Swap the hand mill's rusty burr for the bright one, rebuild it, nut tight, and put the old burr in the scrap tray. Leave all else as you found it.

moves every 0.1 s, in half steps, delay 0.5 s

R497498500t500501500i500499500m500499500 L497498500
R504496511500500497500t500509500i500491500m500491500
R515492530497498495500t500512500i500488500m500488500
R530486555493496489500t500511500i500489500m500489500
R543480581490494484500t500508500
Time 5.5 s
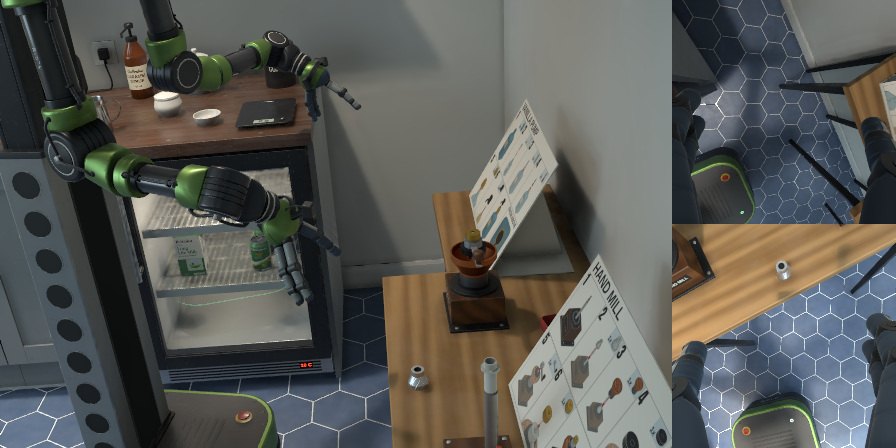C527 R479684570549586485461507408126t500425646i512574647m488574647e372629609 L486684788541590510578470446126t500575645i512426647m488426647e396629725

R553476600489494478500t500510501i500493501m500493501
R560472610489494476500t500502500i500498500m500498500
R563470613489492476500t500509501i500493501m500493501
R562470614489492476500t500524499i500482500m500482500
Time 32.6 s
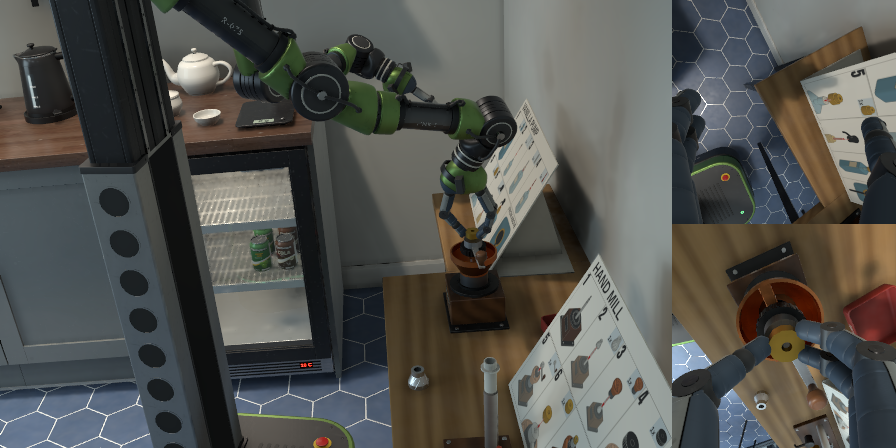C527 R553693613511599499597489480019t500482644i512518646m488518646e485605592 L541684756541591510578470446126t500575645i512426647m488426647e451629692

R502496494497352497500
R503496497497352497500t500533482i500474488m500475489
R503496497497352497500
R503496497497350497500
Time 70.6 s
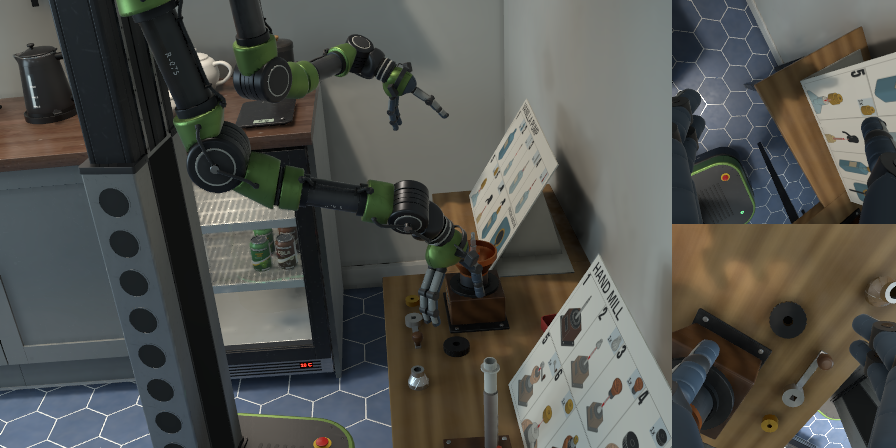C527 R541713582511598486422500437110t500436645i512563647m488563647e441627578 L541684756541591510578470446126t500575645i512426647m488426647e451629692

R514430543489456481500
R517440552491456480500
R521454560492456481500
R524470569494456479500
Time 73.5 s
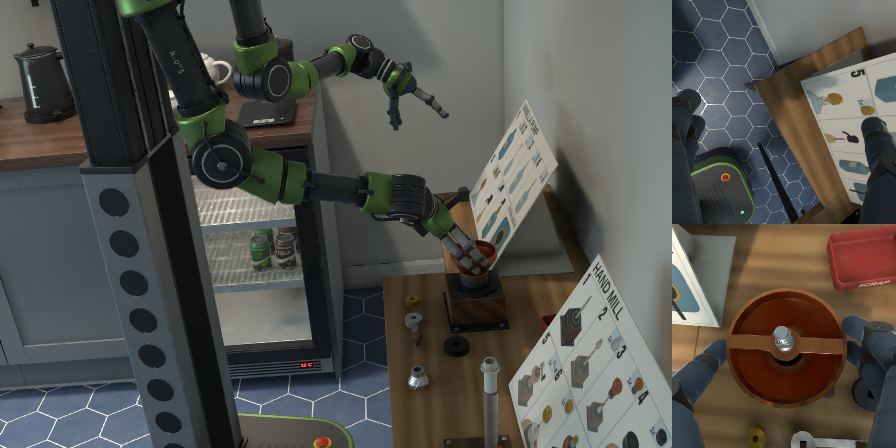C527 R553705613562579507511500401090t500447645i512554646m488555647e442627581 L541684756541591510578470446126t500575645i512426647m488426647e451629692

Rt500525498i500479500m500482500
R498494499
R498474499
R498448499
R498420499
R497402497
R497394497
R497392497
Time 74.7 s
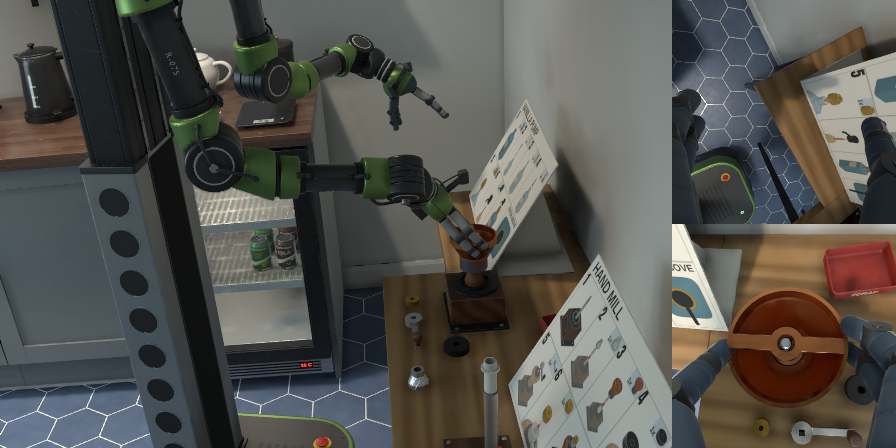C527 R553694613561579507511500401085t500450645i512553647m488552647e438628580 L541684756541591510578470446126t500575645i512426647m488426647e451629692

R504482447500506500500
R508520424500508500500
R509556407500508500500
R510578398500510500500
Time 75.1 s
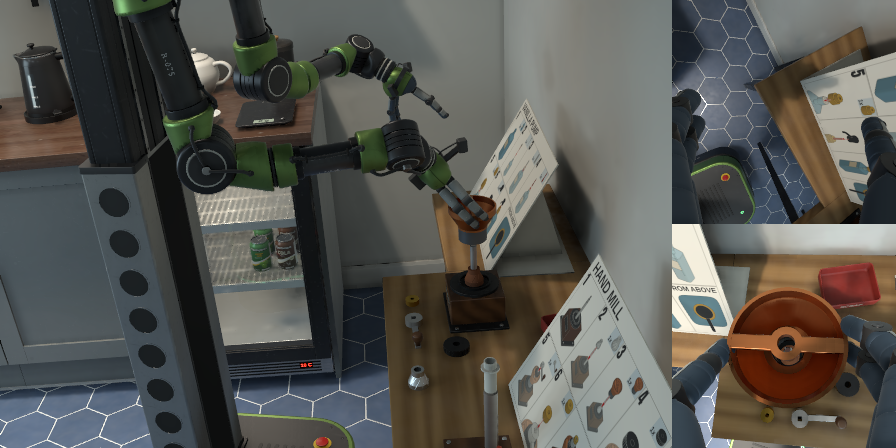C527 R553678613561579507511500401085t500450645i512553647m488552647e435628580 L541684756541591510578470446126t500575645i512426647m488426647e451629692

R509594397498510499500
R510600398498512499500
R508606404498512499500
R509608407500512500500
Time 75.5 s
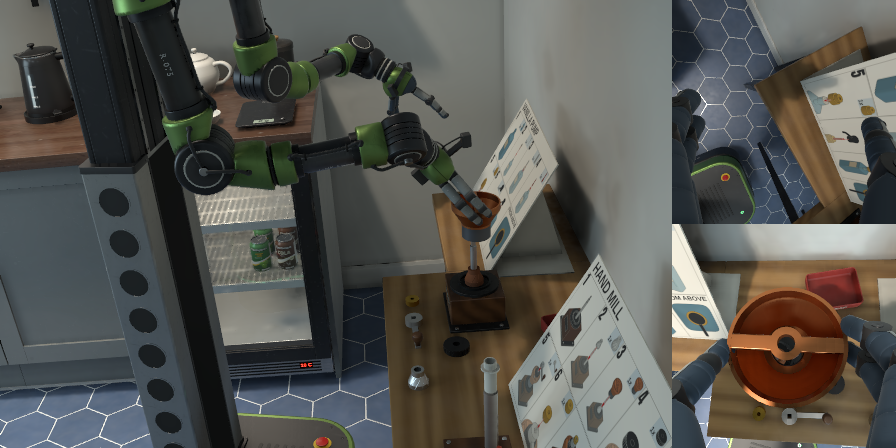C527 R554675605561579505508500400085t500450645i512553647m488552647e435628579 L541684756541591510578470446126t500575645i512426647m488426647e451629692

R506614413500512500500
R506614420500512500500
R505612437500510500500
R502604453500508500500
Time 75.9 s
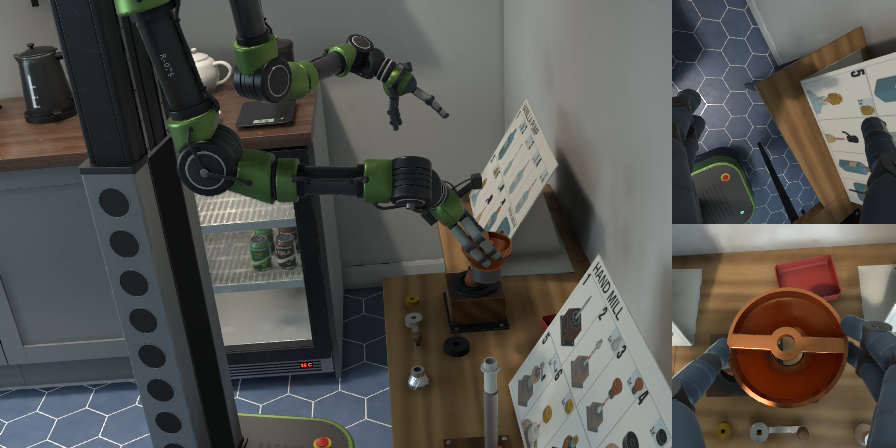C527 R557690589562579502503500400085t500450645i512553647m488552647e438628577 L541684755541591510578470446126t500575645i512426647m488426647e451629692

R499582473498506499500
R496558486
R494532495
hold
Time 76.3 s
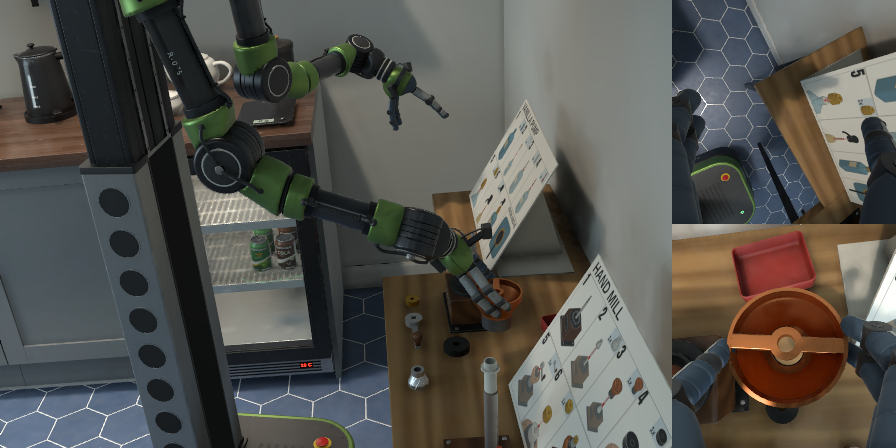C527 R559709575562579498496500400085t500450645i512553647m488552647e446626574 L541684755541591510578470446126t500575645i512426647m488426647e451629692

hold
hold
hold
hold
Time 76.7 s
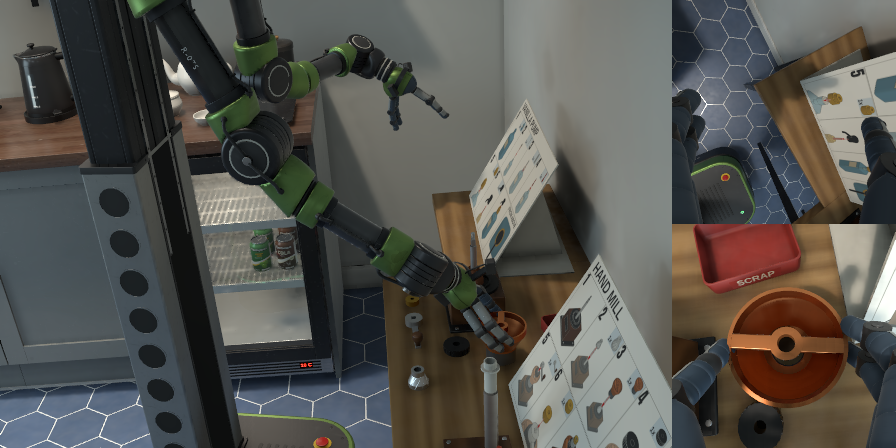C527 R559722570562578496493500400085t500450645i512553647m488552647e459621570 L541684755541591510578470446126t500575645i512426647m488426647e451629692

Rt500518499i500484500m500486500
Rt500506500i500495500m500495500
R499498502t500499500i500501500m500501500
R499496502t500498500i500502500m500502500
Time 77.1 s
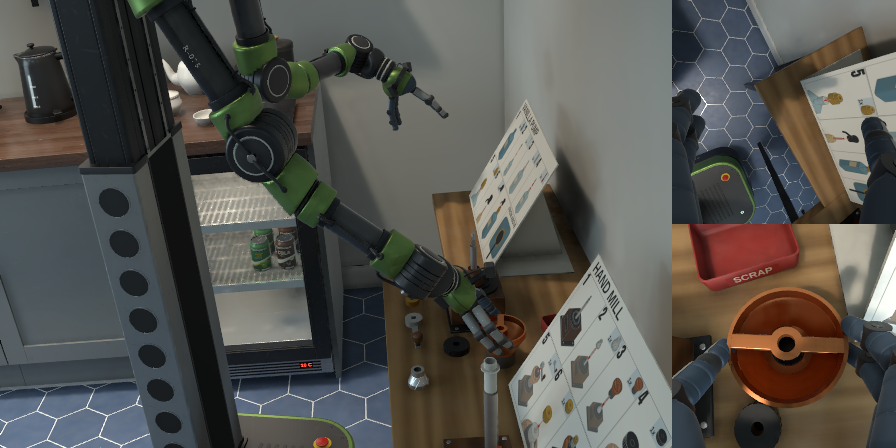C527 R559723570562578496493500400085t500450645i512553647m488552647e462620569 L541684755541591510578470446126t500575645i512426647m488426647e451629692

R500484500t500497500i500503500m500503500
R498470499t500496500i500503500m500503500
R498460499t500491500i500506500m500506500
R496458499t500493500i500503500m500506500
R496468499i500501500m500503500
Ri500499500m500498500
hold
